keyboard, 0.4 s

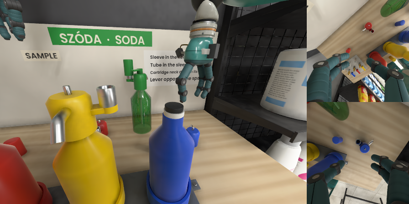R 117 102 313, -2 100 0, 82 1 57, 63, tips 0 -41 145, 12 40 147, -12 39 146. L -339 -60 313, 0 100 -1, 87 0 -49, 40, tips 0 29 145, 12 -28 146, -12 -28 146. Base. Camera 301, 0 37 93, 100 0 0

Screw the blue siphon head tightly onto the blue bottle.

R> d20 f76 w16 e4
